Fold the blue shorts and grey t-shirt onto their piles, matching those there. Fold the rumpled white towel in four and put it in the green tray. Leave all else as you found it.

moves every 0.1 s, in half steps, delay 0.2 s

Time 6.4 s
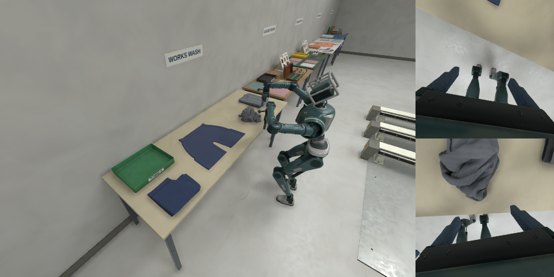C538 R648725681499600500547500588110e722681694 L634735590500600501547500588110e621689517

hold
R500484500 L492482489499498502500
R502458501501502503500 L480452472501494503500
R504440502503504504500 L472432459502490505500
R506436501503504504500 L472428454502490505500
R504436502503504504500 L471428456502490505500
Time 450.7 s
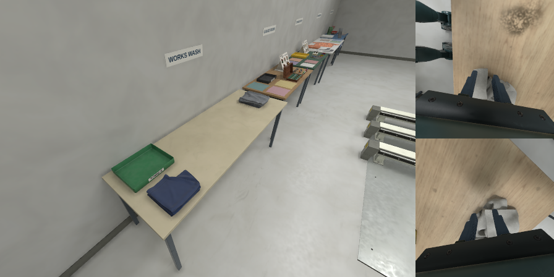C538 R265728091500600500486500599034e294686159 L329731082500600500434500425034e403675071

R496512498500504500500 L496512503
hold
hold
hold
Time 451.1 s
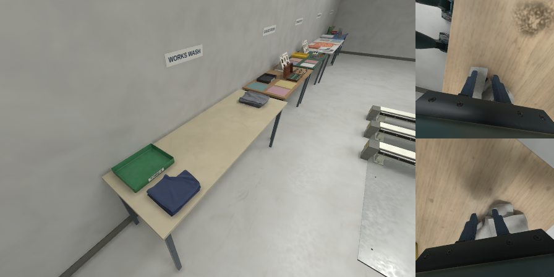C538 R262735090500600500494500600034e294690158 L326738084500600500447500415034e400678072

hold
L503498499
hold
hold
hold
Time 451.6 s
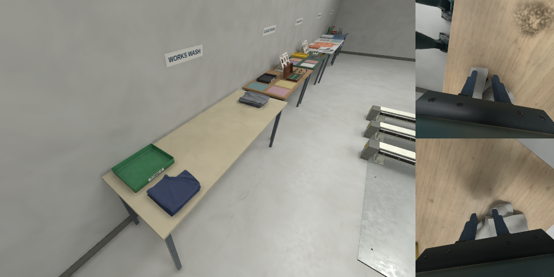C538 R262735090500600500494500600034e294690158 L327738084500600500446500416034e400678072

R504498502500488500503 L500506500
R507496504500474500506 L500512500
R509496505500468500500 L500516500
R509498505500468500503 L500514500
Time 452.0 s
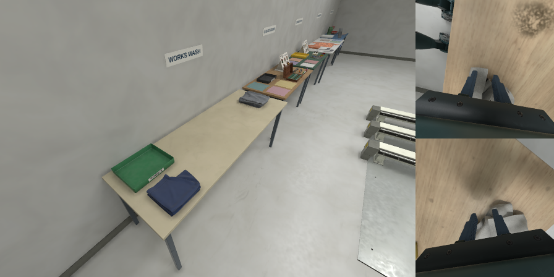C538 R263735090500600500490500600037e294690158 L327738084500600500446500416034e400678072

R509498505500470500500 L499514502
R507496504500470500503 L499516502
R507496504501468498500 L499516502
R509498505501468498503 L500514500
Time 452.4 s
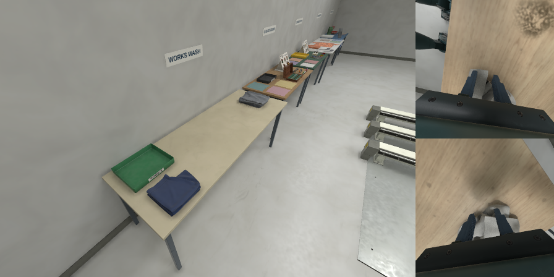C538 R265734091500600500468500595043e293689160 L327741084500600500446500416034e400679071

R509498505500470500500 L500514500
R507496504500470500503 L500516500
R508496502500470500500 L499516502
R509498505500470500503 L499514502
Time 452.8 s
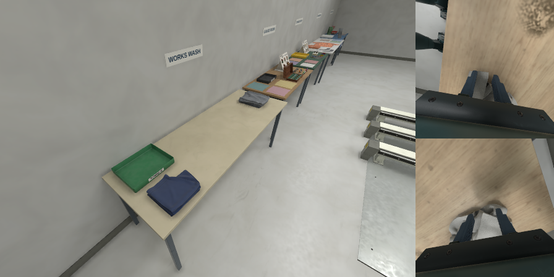C538 R266734092500600500447500585049e292689162 L327744084500600500446500416034e400681071

R509498505500468500500 L500514500499498502500
R507496504500470500500 L500514500
R505498503500482500500 L500510500500500500500
R502500501
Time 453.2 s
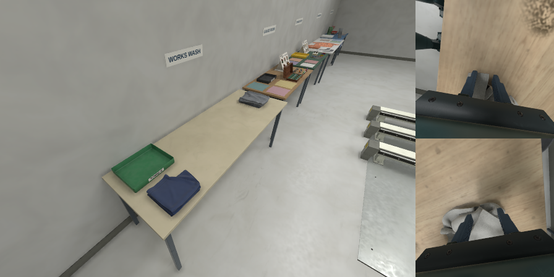C538 R268733093500600500429500571055e291689164 L326748084500600500447500415034e399682071

R500500500
hold
hold
L498502499
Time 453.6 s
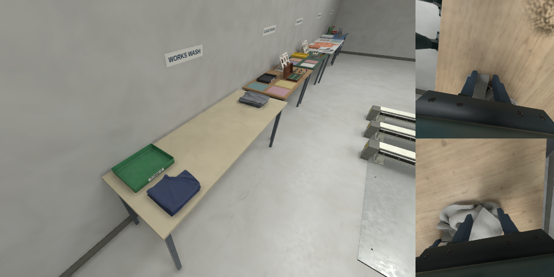C538 R269733093500600500424500565055e291689164 L326749084500600500447500415034e399683071

L498504499
L500506500
L500506500500500500497
L501506498500500500497
L501506498
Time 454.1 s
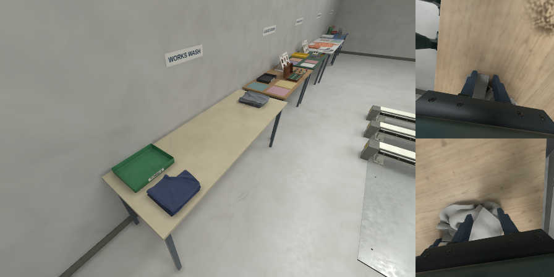C538 R269733093500600500424500565055e291689164 L326749084500600500447500415034e399683071

L500506500
L500506500500500500493
hold
hold
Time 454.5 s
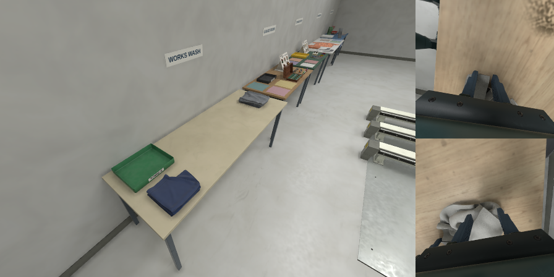C538 R269733093500600500424500565055e291689164 L326750084500600500447500415031e399684071

hold
L501506498498500499490
L501506498498500499490
L499506497500500500492
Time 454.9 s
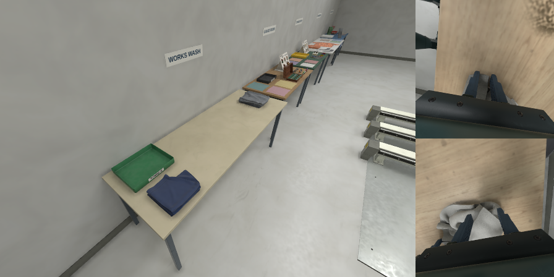C538 R269733093500600500424500565055e291689164 L326750084500600500447500416021e399684071

hold
L500504500500500500509
hold
hold
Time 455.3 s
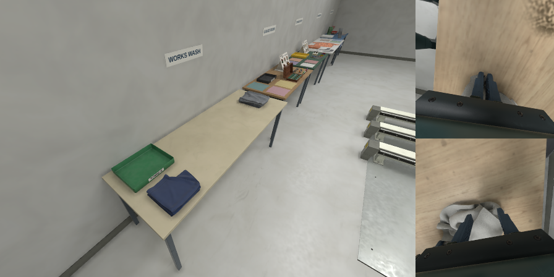C538 R269733093500600500424500565055e291689164 L326750084500600500446500416008e399684071

hold
L501506503500500500492
hold
L500506500
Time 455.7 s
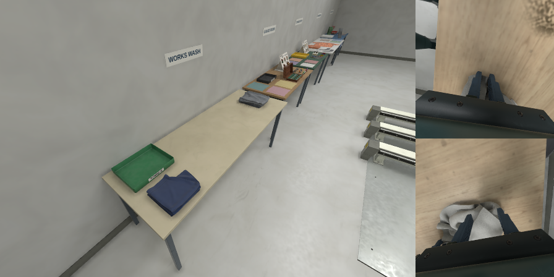C538 R269733093500600500424500565055e291689164 L326750084500600500447500416015e399684071

hold
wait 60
R500512500501500498495
R502522501501500498490
R501526503
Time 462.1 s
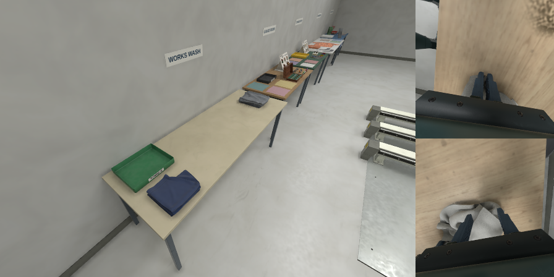C538 R269733093500600500424500565055e291689164 L326750084500600500446500416007e399684070

R501524503502500501496
R501524503
R504524502
R501518503
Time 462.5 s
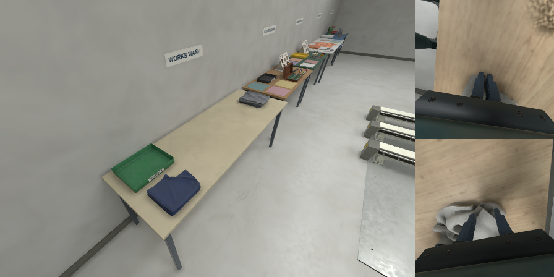C538 R269737094500600500424500565040e290691165 L326750084500600500446500416007e399684070

hold
hold
hold
R501500498500498500490
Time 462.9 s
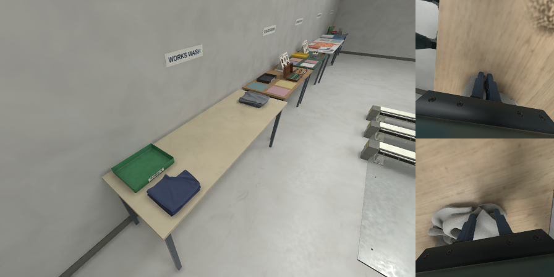C538 R269741094500600501424499565040e289693166 L326750084500600500446500416007e399684070

hold
hold
R498500499
R498500499500500500492
hold
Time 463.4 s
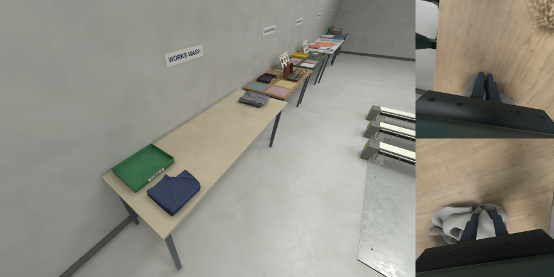C538 R270741094500600501423499564031e290693166 L326750084500600500446500416007e399684070

hold
hold
R500500500500500500492
hold
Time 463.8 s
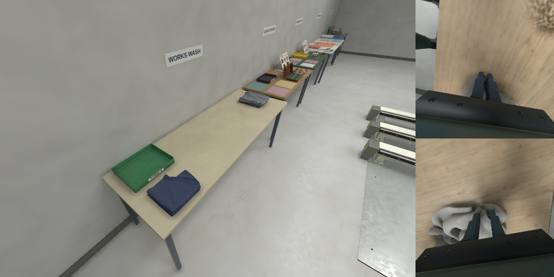C538 R269740094500600501423499564023e290693166 L326750084500600500446500416007e399684070

hold
hold
R500502500501500498494
hold
hold
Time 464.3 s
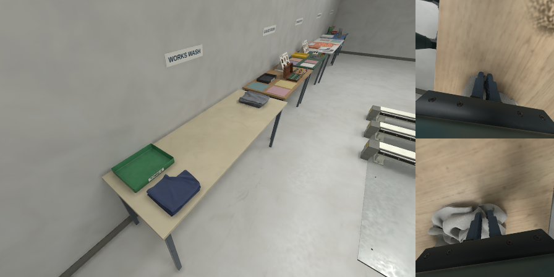C538 R269740094500600501423499564015e289693166 L326750084500600500446500416007e399684070

hold
R498500499500500500495
hold
hold
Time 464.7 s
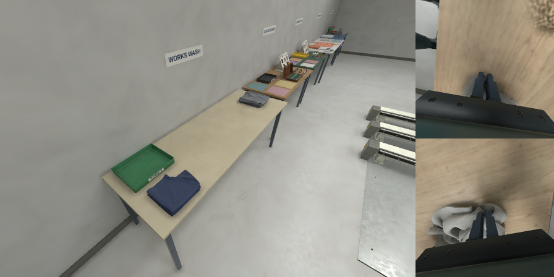C538 R270740094500600501423500564005e290693166 L326750084500600500446500416007e399684070

hold
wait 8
R501480503499512502500e500482504 L501482498
R502460505499524502500 L502456496498498499500
R505450507499530502500 L502442496498498499495
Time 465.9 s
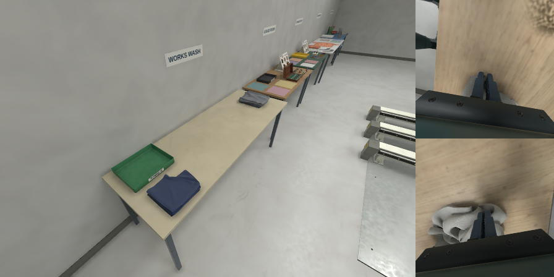C538 R269740094500600501424500565004e290693166 L326750084500600500446500416007e399684070

R505454507500530500500 L502442496
R504456509500530500500 L502448496
R504460509500530500500 L502452496500502500500
R506462510500532500500 L502456496
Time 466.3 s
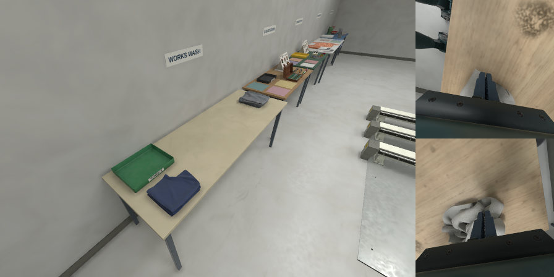C538 R270729096500600500441500581004e290686167 L327737083500600500447500415003e400678072

R506464510500532500500 L502456496500502500500
R506464510500532500500 L503456495500502500500
R508464511500532500500 L503458495500502500500
R508466511500534500500 L502460496500502500500
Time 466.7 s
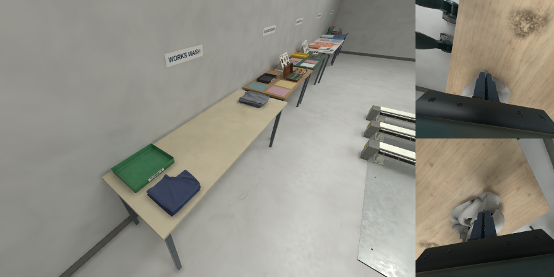C538 R272722098500600500459500591004e290684169 L327729083500600500446500416003e401675072

R507466513500532500500 L502460496
R509468513500532500500 L503460495500502500500
R509468513500532500500 L503464495500504500500
R509472513500532500500 L503464495
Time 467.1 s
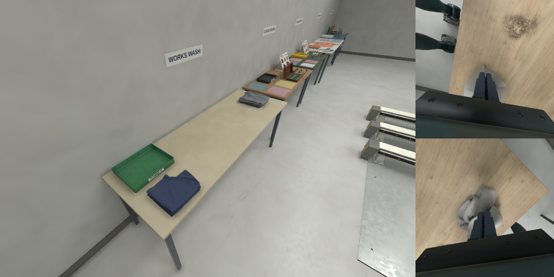C538 R273715100500600500482500598004e290680170 L328720082500600500445500417003e402672074

R509472513500534500500 L501466494
R511474514500534500500 L501468494500502500500
R511474514500532500500 L503470495
R511476514500532500500e504476518 L503472495500502500500
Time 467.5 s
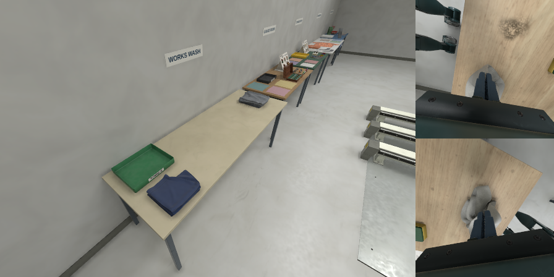C538 R275709103500600500506500600004e291677173 L328713080500600499443500417003e402669075

R512478517500532500500e505470521 L504476493
R512480517500532500500e503476520 L504478493500504500500
R512482517500530500500 L504480493
R508490511500520500500 L500488496
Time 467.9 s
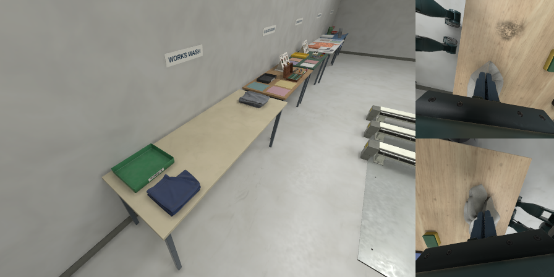C538 R278703107500600500532500595004e291672177 L329706079500600500442500419003e402666077

hold
hold
hold
hold
